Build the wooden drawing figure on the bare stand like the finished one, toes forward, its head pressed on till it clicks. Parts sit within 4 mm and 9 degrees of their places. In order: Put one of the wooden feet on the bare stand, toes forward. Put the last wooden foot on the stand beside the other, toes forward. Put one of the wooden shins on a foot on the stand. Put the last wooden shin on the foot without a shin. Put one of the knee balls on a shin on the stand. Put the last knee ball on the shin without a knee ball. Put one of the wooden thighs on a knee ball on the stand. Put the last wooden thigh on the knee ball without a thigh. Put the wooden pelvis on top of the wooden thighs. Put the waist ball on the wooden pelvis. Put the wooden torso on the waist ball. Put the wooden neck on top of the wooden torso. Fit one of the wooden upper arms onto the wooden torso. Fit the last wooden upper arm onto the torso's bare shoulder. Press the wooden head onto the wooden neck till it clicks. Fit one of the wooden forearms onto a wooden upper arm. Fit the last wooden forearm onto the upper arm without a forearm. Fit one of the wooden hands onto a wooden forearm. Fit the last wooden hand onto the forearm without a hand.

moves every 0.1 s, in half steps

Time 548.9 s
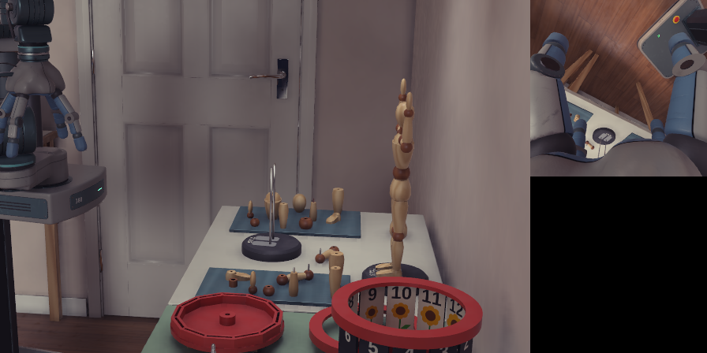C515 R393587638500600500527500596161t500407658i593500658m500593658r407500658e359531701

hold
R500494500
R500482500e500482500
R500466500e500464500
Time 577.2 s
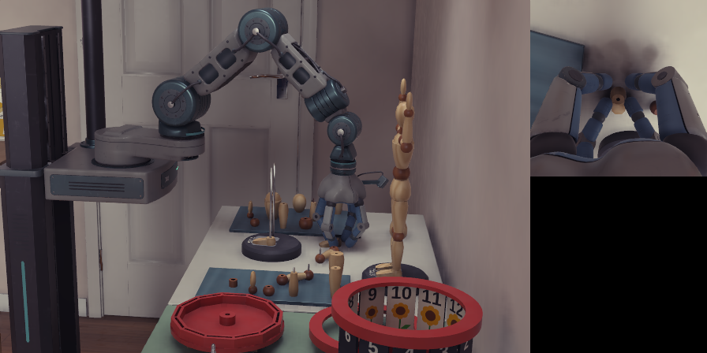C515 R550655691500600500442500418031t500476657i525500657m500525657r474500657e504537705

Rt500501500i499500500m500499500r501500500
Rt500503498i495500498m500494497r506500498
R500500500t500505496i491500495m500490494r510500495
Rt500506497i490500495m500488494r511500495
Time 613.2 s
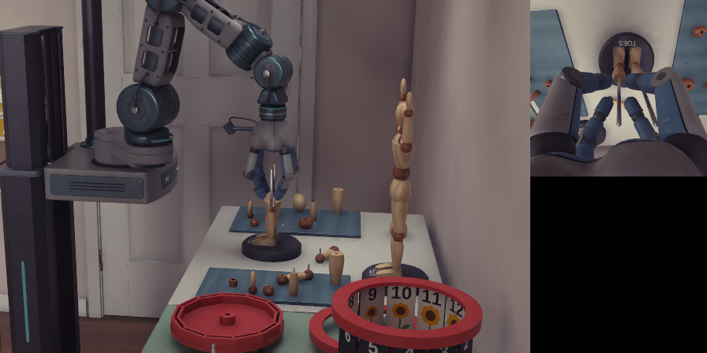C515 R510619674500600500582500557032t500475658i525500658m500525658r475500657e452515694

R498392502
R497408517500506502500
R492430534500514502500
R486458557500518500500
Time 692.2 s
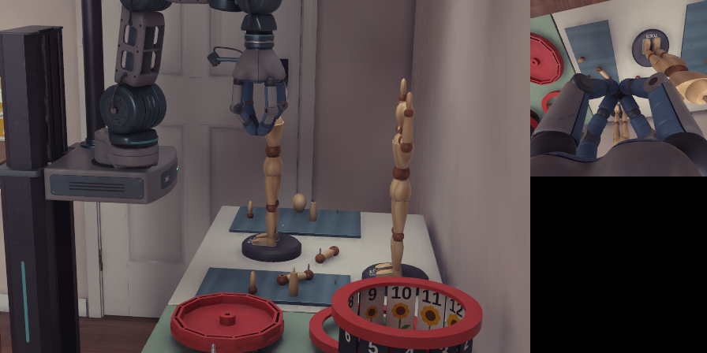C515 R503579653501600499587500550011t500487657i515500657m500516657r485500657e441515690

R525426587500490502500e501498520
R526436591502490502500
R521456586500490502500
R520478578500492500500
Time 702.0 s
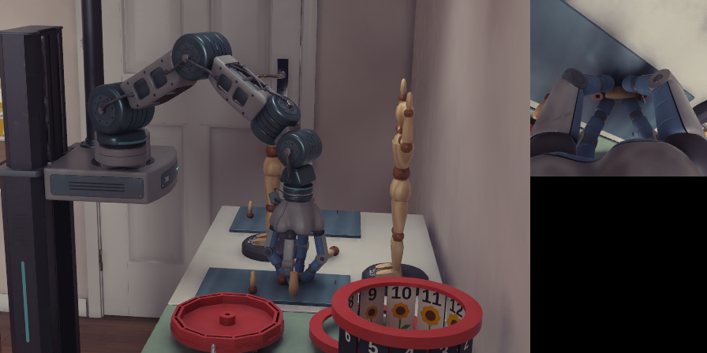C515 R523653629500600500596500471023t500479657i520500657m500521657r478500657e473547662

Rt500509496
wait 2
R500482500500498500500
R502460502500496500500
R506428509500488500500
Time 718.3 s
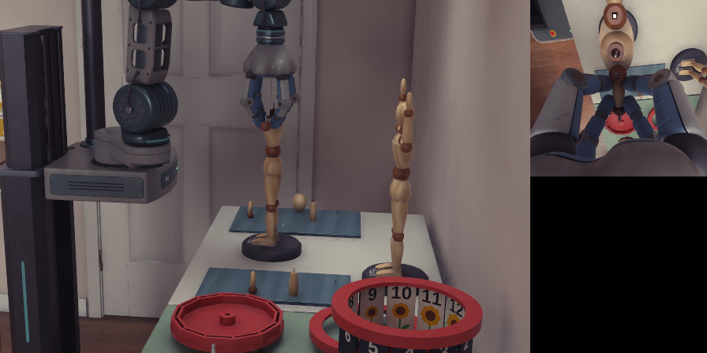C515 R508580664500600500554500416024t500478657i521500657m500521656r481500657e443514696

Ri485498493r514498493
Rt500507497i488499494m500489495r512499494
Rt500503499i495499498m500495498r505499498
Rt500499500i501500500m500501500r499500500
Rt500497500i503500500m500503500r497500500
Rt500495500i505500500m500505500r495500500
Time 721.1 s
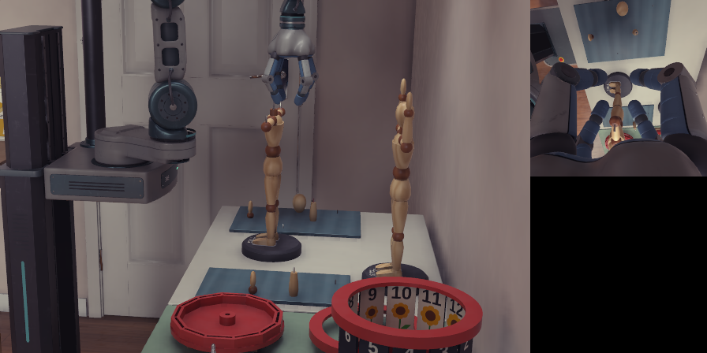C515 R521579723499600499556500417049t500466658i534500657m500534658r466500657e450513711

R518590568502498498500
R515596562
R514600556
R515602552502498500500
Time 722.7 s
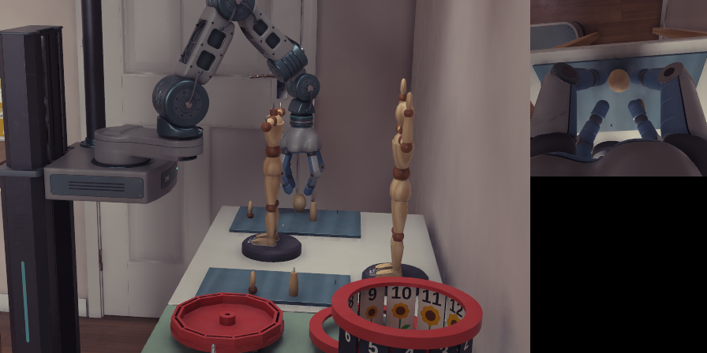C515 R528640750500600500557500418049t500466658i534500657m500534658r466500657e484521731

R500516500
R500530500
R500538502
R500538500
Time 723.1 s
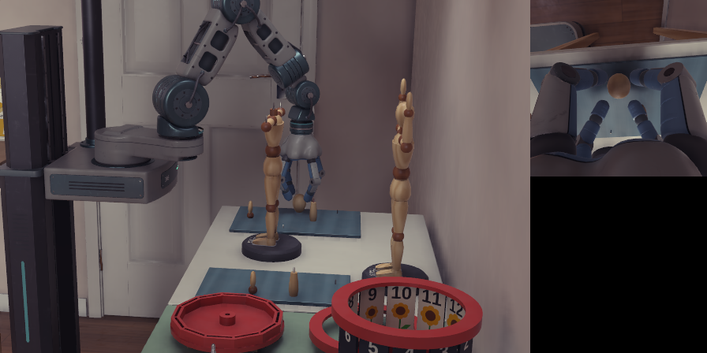C515 R529645750500600500557500418049t500466658i534500657m500534658r466500657e487524732

R500524500
hold
R500500500
Rt500505500i495500500m500495500r505500500
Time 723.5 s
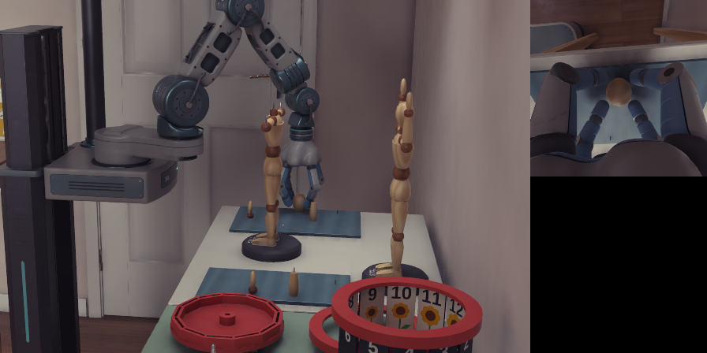C515 R528648750500600500557500418049t500466658i534500657m500534658r466500657e489525733

hold
Rt500505500m500495500r505500500
Rt500505500i495500500m500495500r505500500
Rt500505500i495500500m500495500r505500500
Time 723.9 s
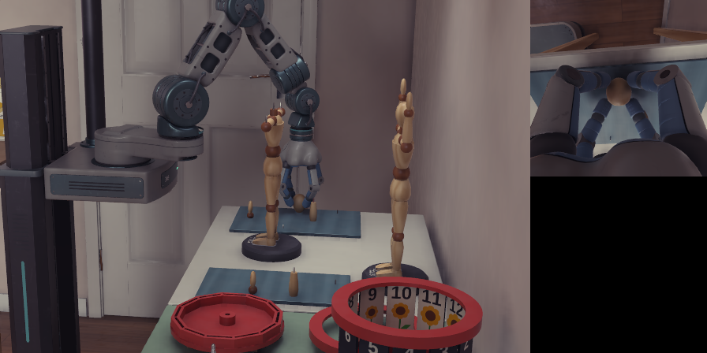C515 R529648750500600500557500418037t500472658i528500657m500528658r472500657e489525733

Rt500505500i495500500m500495500r505500500
Rt500503500i495500500m500498500r505500500
Rt500502499i499500499m500498499r501500499
Rt500504498i494500498m500493497r505500498
Rt500507497i490500496m500488495r510500496
Rt500509496i487500494m500486494r513500494
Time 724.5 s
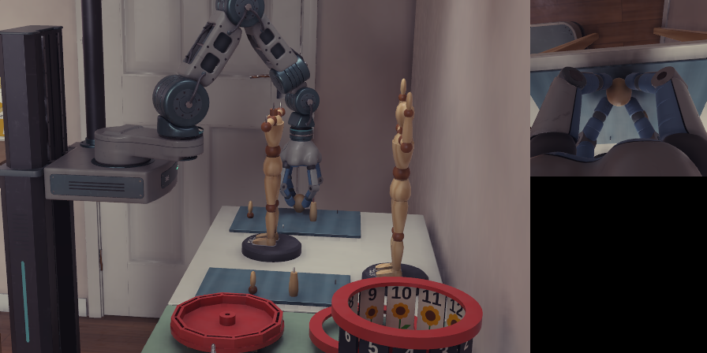C515 R529648750500600500557500418032t500475657i525500657m500526658r475500657e489525733

Ri488500495r512500495
hold
hold
R500484500500498500500t500515492i477500488m500475487r523500488
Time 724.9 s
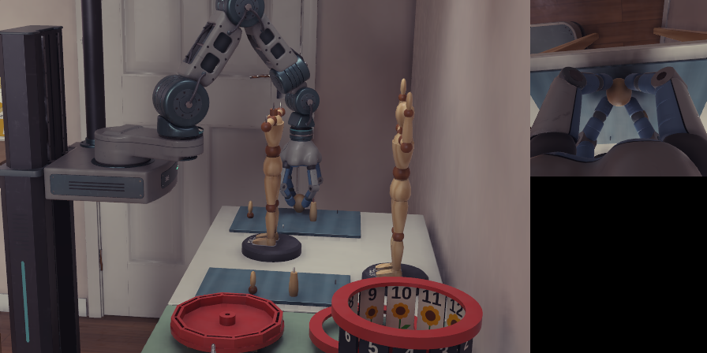C515 R529648750500600500557500418031t500475657i525500657m500526657r476500657e489525733

R500464500500496500500t500526486i463500476m500461475r537500476
R500434498500484500500t500531481i456500467m500454466r544500467
R499410496500472500500
R496396490500464500500
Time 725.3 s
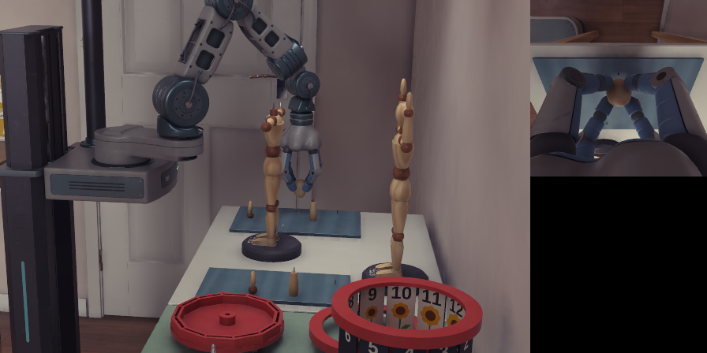C515 R529635750501600500566500425029t500477656i524500657m500524657r477500657e481520729

R496392487500462502500
R495390483498462502500
R492392479498462502500
R491394473500462500500
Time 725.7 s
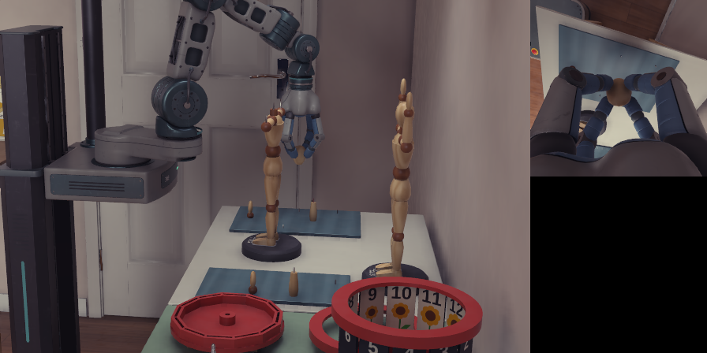C515 R527613746500600500584500446029t500477656i524500656m500524657r477500657e467515722

R490396465500462500500
R488398457498462502500
R486400454498462502500
R484404446500462502500
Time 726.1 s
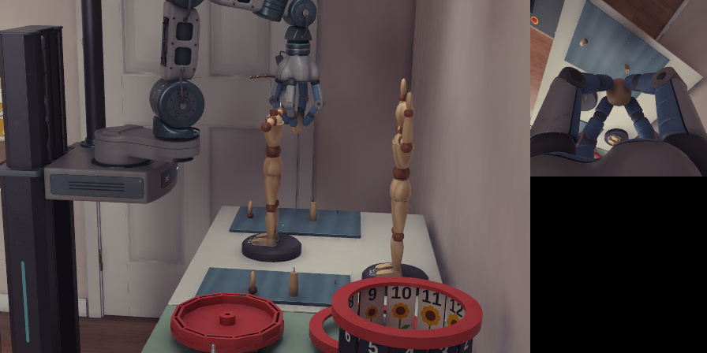C515 R524591738500600500596500471029t500477656i524500656m500524657r477500657e457514715

R483410438500460502500
R482416430498460500500
R481422426498462500500
R478430421500462502500e478502469
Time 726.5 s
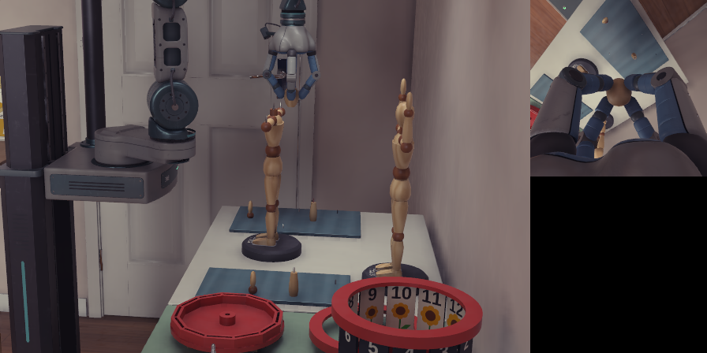C515 R520573724501600500600499499029t500477656i524500656m500524657r477500657e450513710

R479438412500462502500
R479448404500462502500
R478456400498462500500
R478470396498462500500
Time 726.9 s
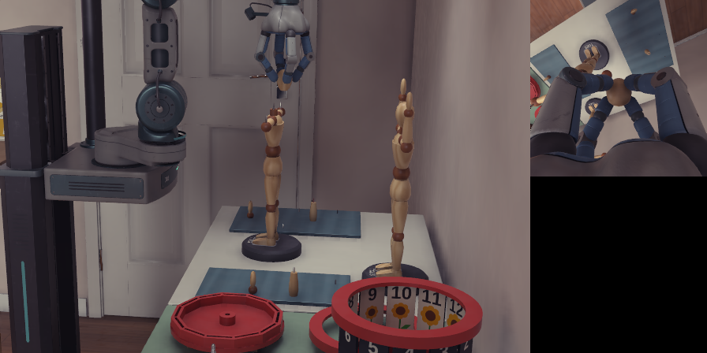C515 R516561705500600500596500527029t500477656i524500656m500524657r477500657e446514704

R477482392500462500500
R480498398500464500500
R482512408498468500500
R488520433498476500500
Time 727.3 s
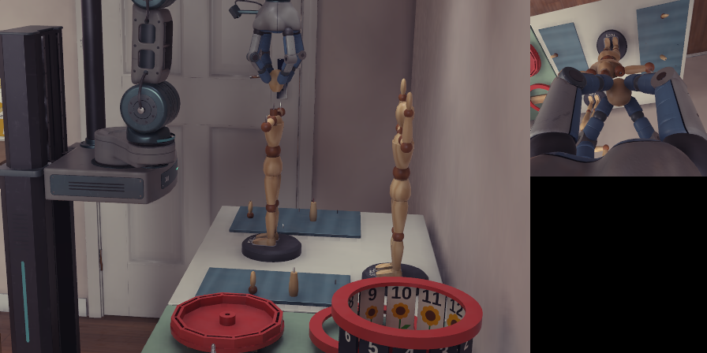C515 R511560683500600500586500551029t500477656i524500656m500524657r477500657e443514699

R494522465498484500500
R498516488498492500500
R499506496
Rt500529483m500455466
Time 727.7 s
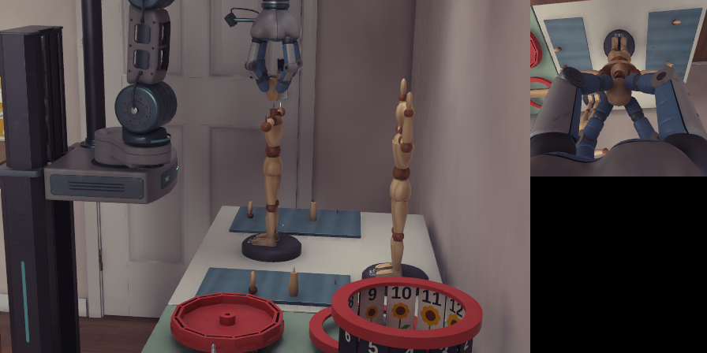C515 R510563678500600500582500558029t500477656i524500656m500524657r477500657e442514697

hold
hold
R502502502
R503506504
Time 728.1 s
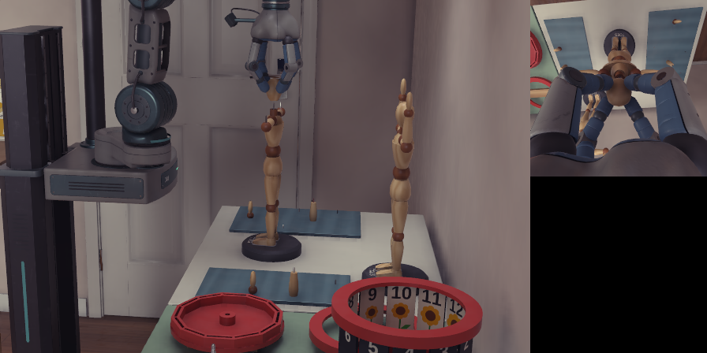C515 R510564678500600500582500557029t500477656i524500656m500524657r477500657e443514697

R502510502
R500510500
R500510500
R500508500
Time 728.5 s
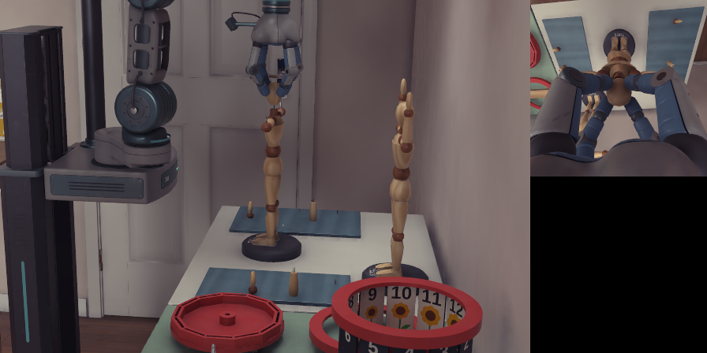C515 R511566679500600500582500558029t500477656i524500656m500524657r477500657e442514697

hold
R500500500
hold
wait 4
R500504500
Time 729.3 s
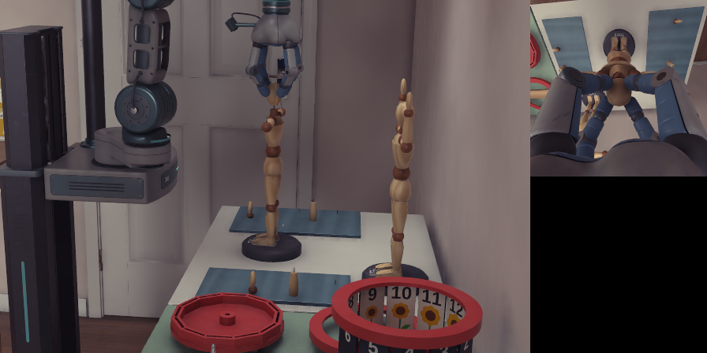C515 R511566679500600500582500558029t500477656i524500656m500524657r477500657e442514697

R500510498
R500516498
R500518500
R500518500
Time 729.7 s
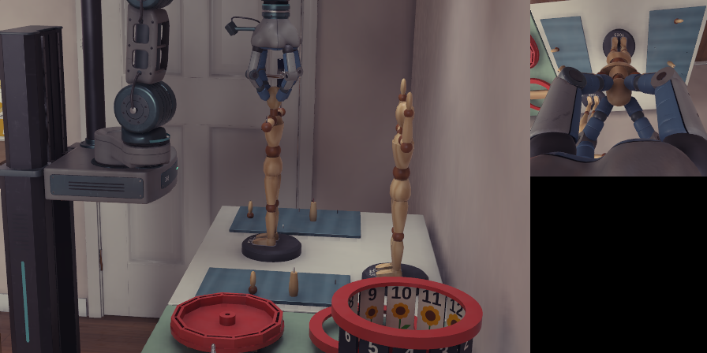C515 R511568679500600500582500558029t500477656i524500656m500524657r477500657e442514697

R500518500
hold
Rt500530482
R502516500
hold
Rt500523487i465500478m500464477r535500478
R502508500t500508496i487500494m500487494r513500494
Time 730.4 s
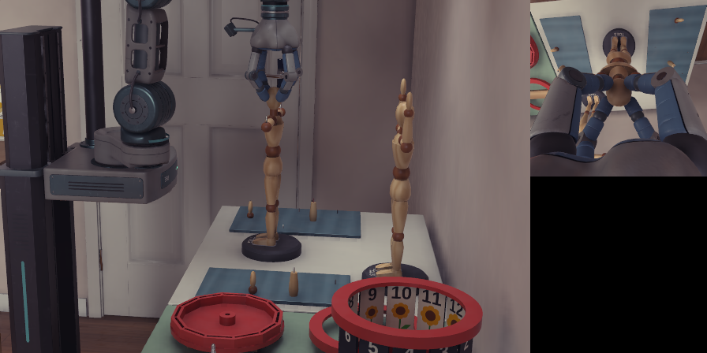C515 R510568679501600500582499557029t500477656i524500656m500524657r477500657e441514697

R500502498t500499500i501500500m500501500r499500500
R500500498t500497500i503500500m500503500r497500500
Rt500495500i505500500m500505500r495500500
Rt500491500i508500500m500508500r491500500
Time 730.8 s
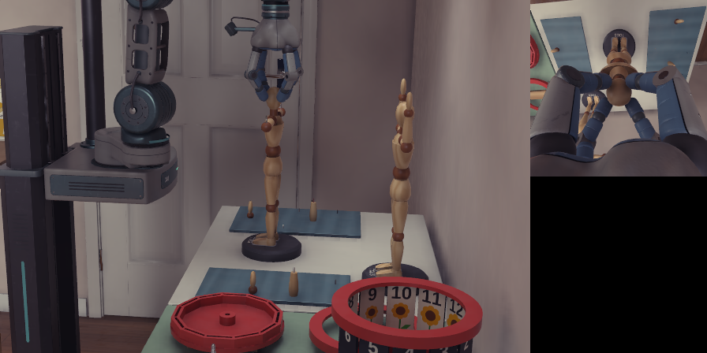C515 R510568679500600500582500558036t500473656i527500657m500528657r474500657e442514697

R500500500t500492501i508500500m500508500r491500500
Rt500495501i505500501m500505500r494500501
R500496500
R500484502
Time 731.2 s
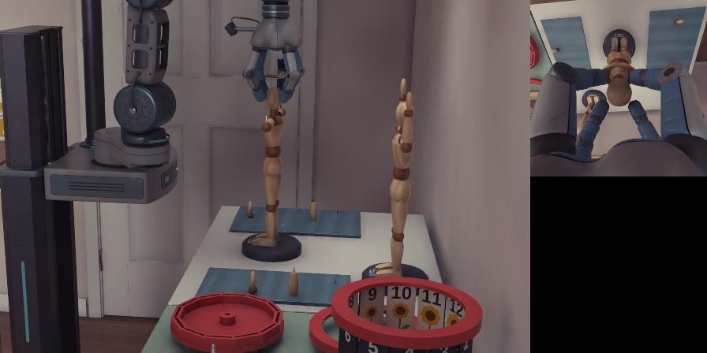C515 R510568679500600500582500558050t500466657i534500657m500535657r466500657e442514697

R503470506
R509456519
R518452533
R528466554
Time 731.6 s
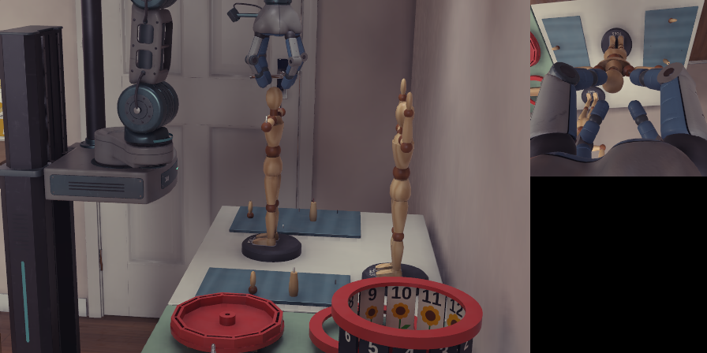C515 R512560682500600500582500558050t500466657i534500658m500534657r465500658e445514698

R535486573t500505500i495500500m500495500r506500500
R541512584
R544534588t500505500i495500500r506500500
R543554582t500505500i495500500m500495500r506500500
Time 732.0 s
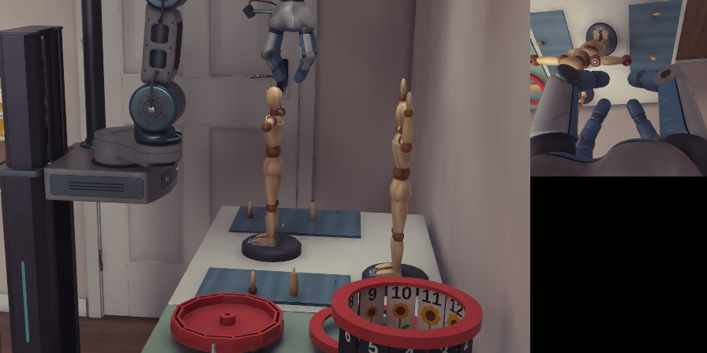C515 R520561699500600499582501557041t500470657i530500658m500530657r471500658e451514703

R538566579t500505500i495500500m500496500
R533576571t500501500i499500500m500499500r502500500
R531584564t500506498i490500496m500491497r511500496
R528590556t500501500i499500500m500498500r501500500
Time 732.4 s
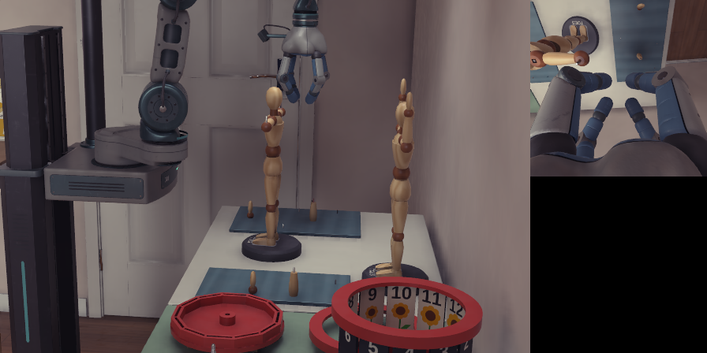C515 R528577714499600500582501557034t500474657i526500657m500527657r475500657e457514707

R525592550
R522596545t500498501
R519598541
R516602536
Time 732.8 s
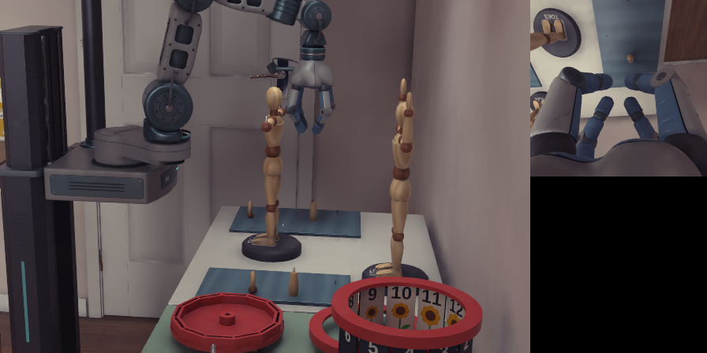C515 R533597724499600499582501557031t500475657i525500657m500525657r476500658e465516711

R513602530502500498500r499500500
R512604524504500497500
R509606519506500497500
R506606513508500497500
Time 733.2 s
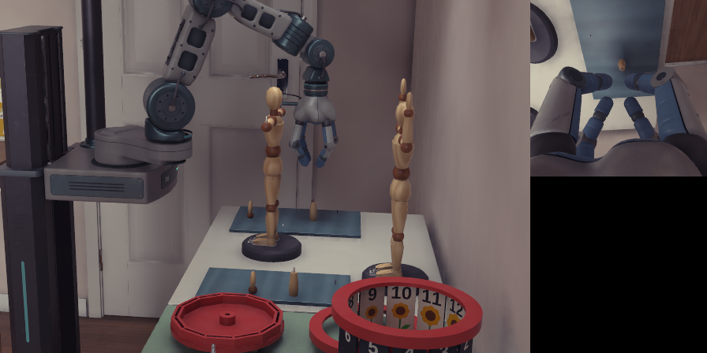C515 R536619730500600501582499557031t500475657i525500657m500525657r475500658e475519715

R506598509508500497500
R503574504506500497500
R500548500
R500524498502500498500
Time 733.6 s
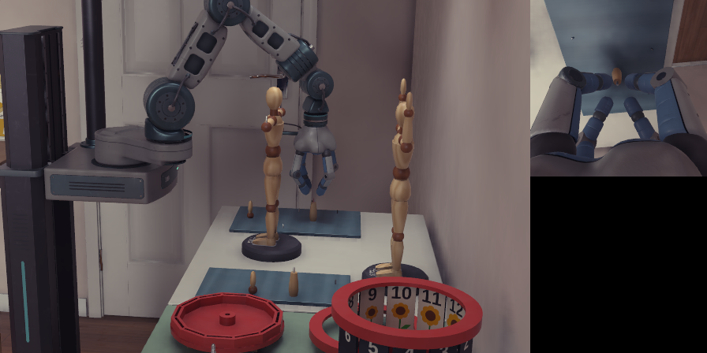C515 R537636732501600505582496557031t500475657i525500657m500525657r475500658e483523716

hold
R500500498
hold
hold
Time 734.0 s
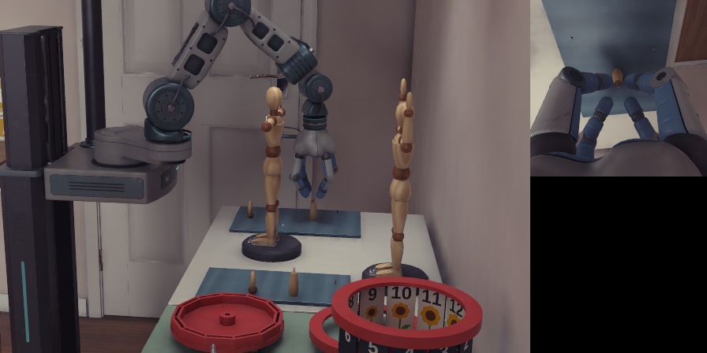C515 R537637732502600505582495557031t500475657i525500657m500525657r475500658e483524716

hold
R500512500
R500528500
R500548500
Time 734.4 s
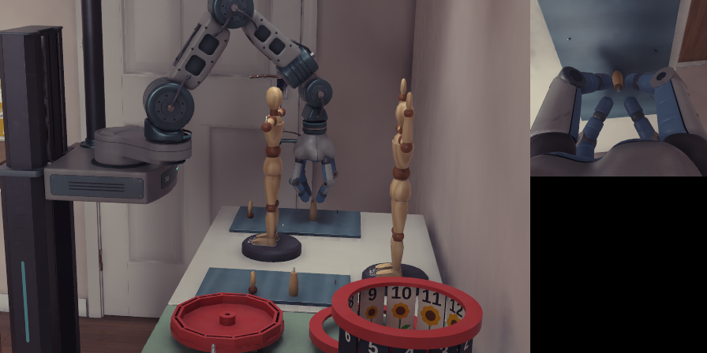C515 R537641732502600505582495557031t500475657i525500657m500525657r475500658e485525716

R500560500
R500554500
R500538500
R500518500
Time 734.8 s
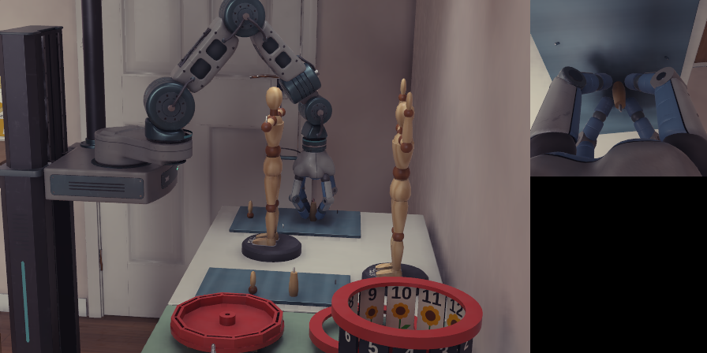C515 R537651732502600505582496557031t500475657i525500657m500525657r475500658e491529718

R500506500
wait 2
Rt500505500i495500500m500496500r505500500
hold
Rt500505500i495500500m500496500r505500500
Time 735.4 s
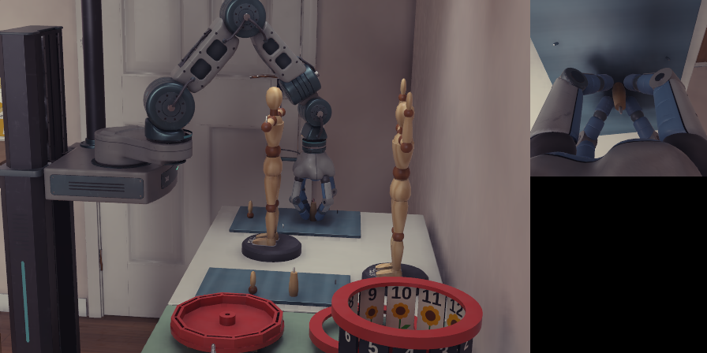C515 R537651732502600505582495557026t500478657i522500658m500523657r478500658e492530718

Rt500505500i495500500m500496500r505500500
Rt500505500i495500500m500496500r505500500
Rt500505500i495500500m500496500r505500500
Rt500505500i495500500m500496500r506500500
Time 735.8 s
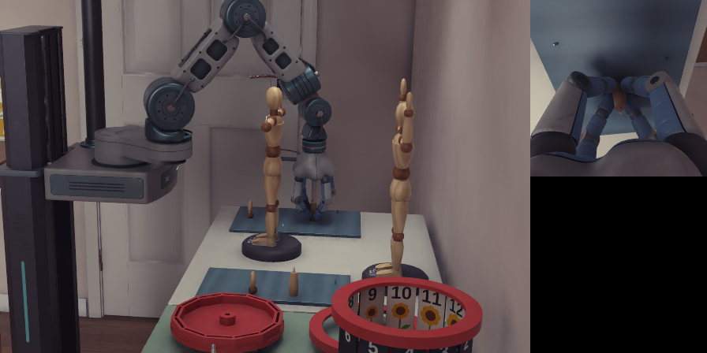C515 R537651732502600505582495557016t500483658i518500658m500519658r482500658e491530718

Rt500501500i498500499m500499500r503500499
Rt500504497i493500496m500494497r507500496
Rt500507495i488500493m500490494r512500493
Rt500508496i486500493m500488494r513500493
hold
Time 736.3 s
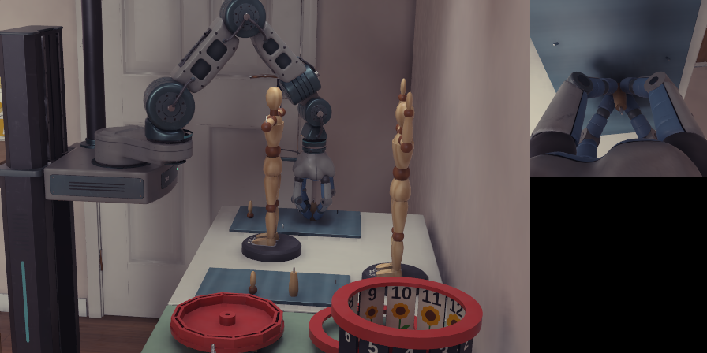C515 R537651732502600505582495557014t500485657i516500657m500517657r484500658e492530718

Ri488500494
hold
hold
R500482500
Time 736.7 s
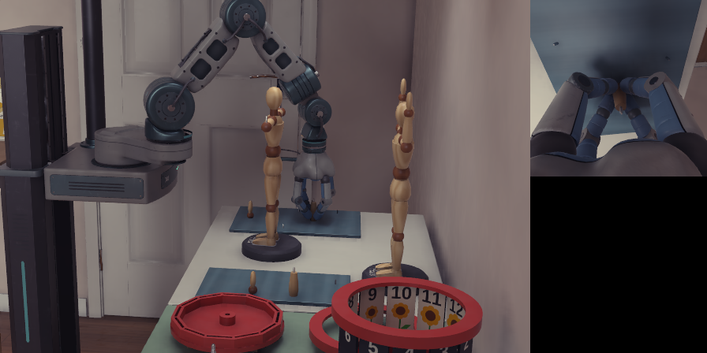C515 R537651732502600505582495557014t500485657i516500657m500517657r484500658e492530718

R500460500
R500426500
R500402500
R498388498496500501500
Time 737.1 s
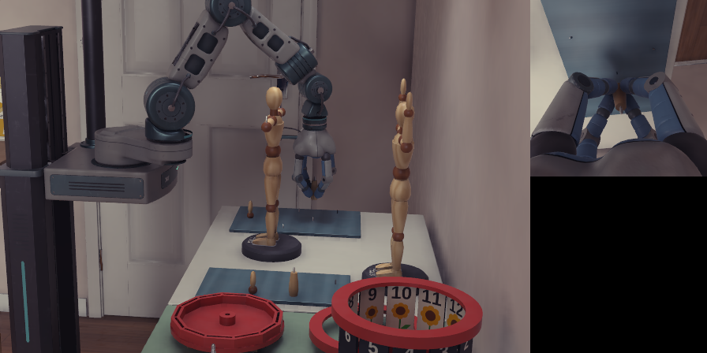C515 R537634732503600505582495557014t500485657i516500657m500517657r484500658e483523716

R493384497494500503500
R487384494493500505500
R480386489493500505500
R473388484
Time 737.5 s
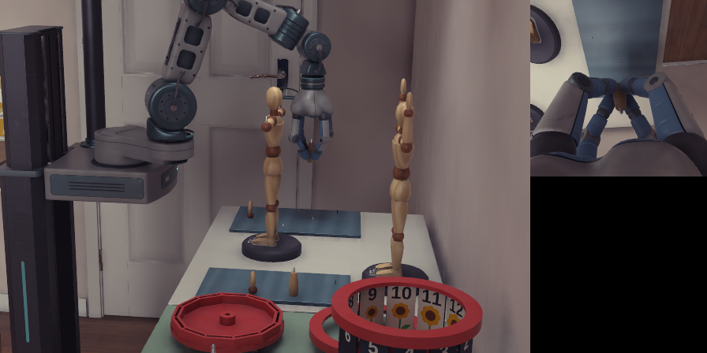C515 R533610730500600500582499558014t500485657i516500657m500517657r484500658e470517714

R468390479
R467392471
R464394468
R463396460
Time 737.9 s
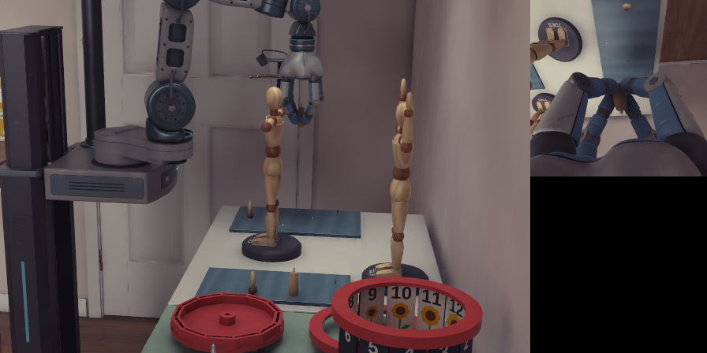C515 R526587724500600500582499558014t500485657i516500657m500517657r484500658e457514710

R461400452e453498476
R459408440
R460420432
R467446429
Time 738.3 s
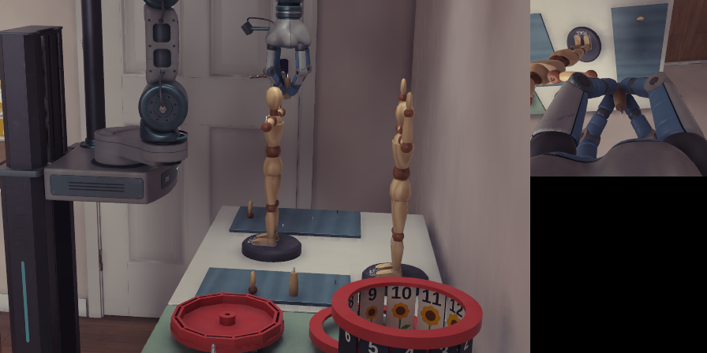C515 R517569711501600500582500558014t500485657i516500657m500517657r484500658e447514706

R476472431
R485498448
R493514471
R498514488
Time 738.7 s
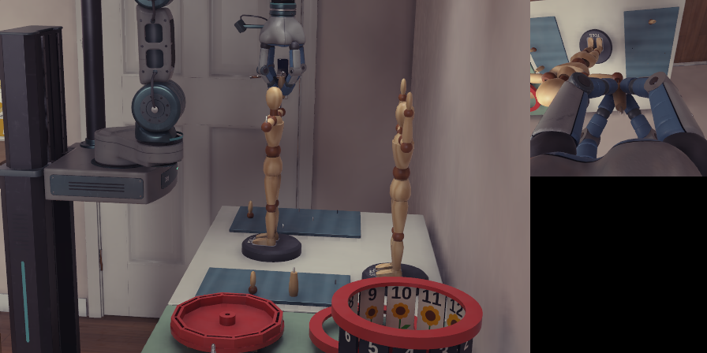C515 R514569702500600500582500558014t500485657i516500657m500517657r484500658e443514703

hold
hold
hold
hold
R502502502
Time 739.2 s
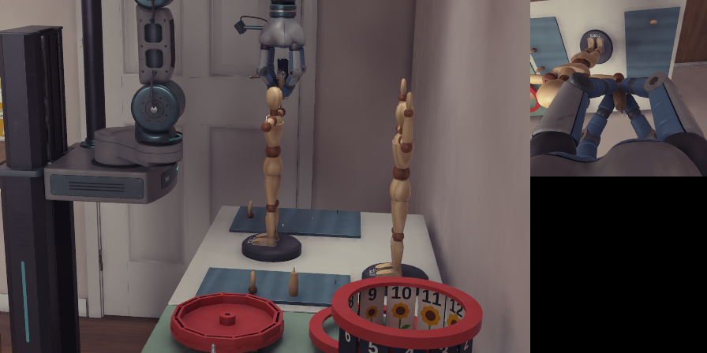C515 R514569702500600500582500558014t500485657i516500657m500517657r484500658e443514703

R502506502
R500510502
R500512500
R500512498
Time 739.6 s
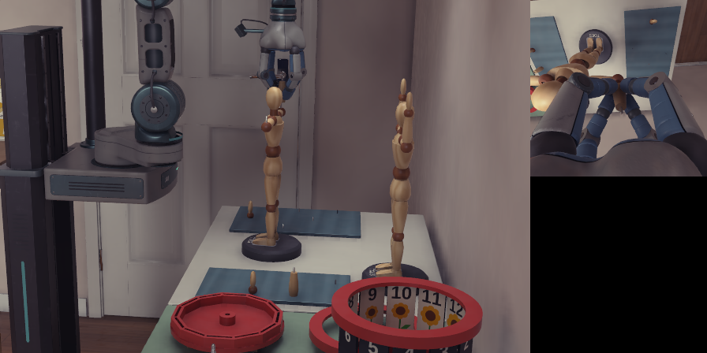C515 R515571702500600500582500558014t500485657i516500657m500517657r484500658e443514703

R500512498
R500510498
R500510498
R500510498
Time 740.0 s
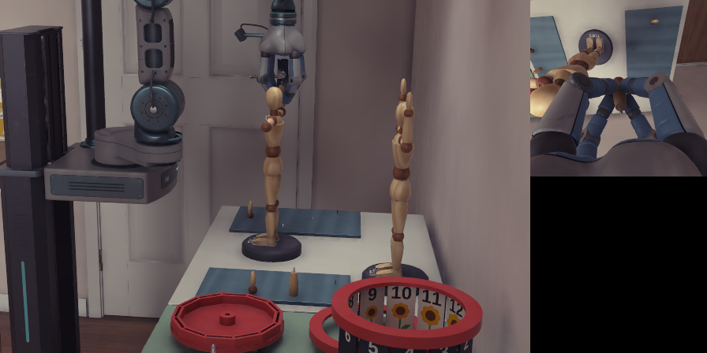C515 R515573701500600500582500558014t500485657i516500657m500517657r484500658e443514703

hold
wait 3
Rt500505497i490500495m500491496r511500494
Rt500502499i496500498m500496498r505500498
Rt500499500i501500500m500501500r499500500
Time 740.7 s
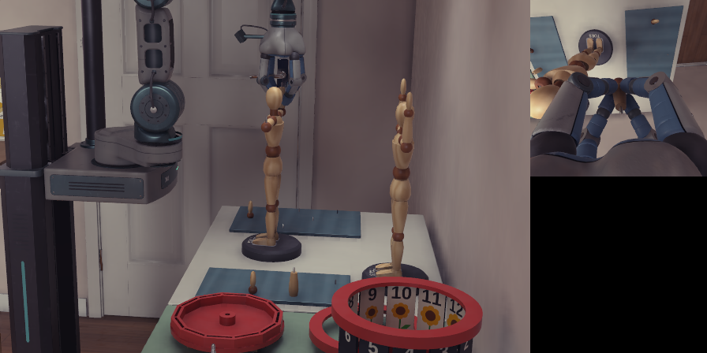C515 R515574701500600500582500558014t500484657i517500657m500517657r484500658e443514703

Rt500497500i503500500m500503500r497500500
Rt500495500i504500500m500505500r495500500
Rt500491500i508500500m500509500r491500500
Rt500493500m500507500r493500500
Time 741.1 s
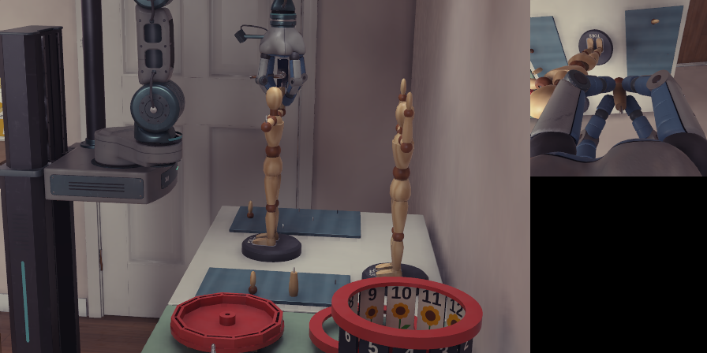C515 R515574701500600500582500558024t500479657i521500658m500522657r479500658e443514703

Ri504500500m500503501r496500500
hold
Rm500499500
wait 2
R500482500
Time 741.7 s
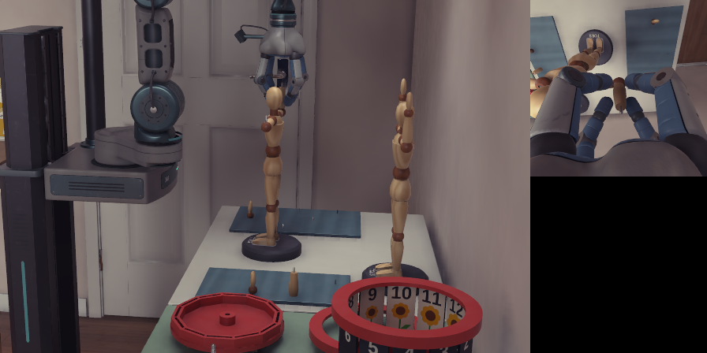C515 R515574701500600500582500558031t500475657i525500658m500525657r475500658e443514703

R500462500
R501444496
R506434489
R515434471
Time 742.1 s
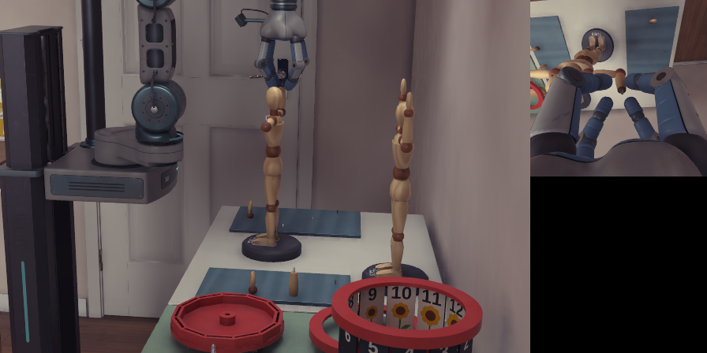C515 R515563700500600500582500558031t500475657i525500658m500525657r475500658e445514704

R524442449
R531464423
R532488403
R528512394
